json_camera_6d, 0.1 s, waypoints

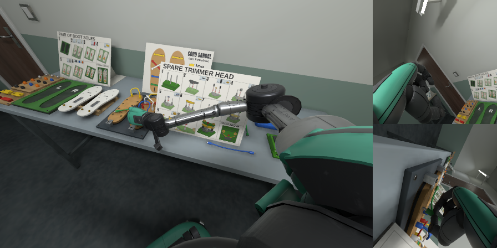R -215 -49 597, -11 -38 92, -99 7 -9, 0, tips 18 38 107, 19 52 109, 6 45 62, -10 43 56, -22 42 51. L -405 -225 9, -42 0 91, 28 95 13, 15, tips 17 -25 107, 17 -68 108, 7 -43 75, -10 -40 66, -21 -39 60. Base. Head -30 38. Camera 455, 6 -72 -70
{"right": {"position": [-0.215, -0.049, 0.597], "rotation": [0.031, 0.922, 0.387, -0.994, 0.069, -0.086], "gripper": 0.000, "thumb": [0.018, 0.038, 0.107], "index": [0.019, 0.052, 0.109], "middle": [0.006, 0.045, 0.062], "ring": [-0.010, 0.043, 0.056], "little": [-0.022, 0.042, 0.051]}, "left": {"position": [-0.405, -0.225, 0.009], "rotation": [0.861, -0.314, 0.400, 0.284, 0.949, 0.134], "gripper": 0.015, "thumb": [0.017, -0.025, 0.107], "index": [0.017, -0.068, 0.108], "middle": [0.007, -0.043, 0.075], "ring": [-0.010, -0.040, 0.066], "little": [-0.021, -0.039, 0.060]}, "base": [0.000, 0.000, 0.000], "head": [-0.531, 0.669]}

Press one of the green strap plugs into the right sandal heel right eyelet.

{"right": {"position": [-0.214, -0.043, 0.597], "rotation": [0.027, 0.928, 0.372, -0.994, 0.064, -0.088], "gripper": 0.000, "thumb": [0.019, 0.052, 0.098], "index": [0.022, 0.038, 0.099], "middle": [0.006, 0.044, 0.063], "ring": [-0.011, 0.043, 0.055], "little": [-0.021, 0.042, 0.051]}, "left": {"position": [-0.406, -0.226, 0.010], "rotation": [0.862, -0.308, 0.403, 0.278, 0.952, 0.131], "gripper": 0.015, "thumb": [0.017, -0.025, 0.107], "index": [0.017, -0.068, 0.108], "middle": [0.007, -0.043, 0.075], "ring": [-0.010, -0.040, 0.066], "little": [-0.021, -0.039, 0.060]}, "base": [0.000, 0.000, 0.000], "head": [-0.527, 0.664]}
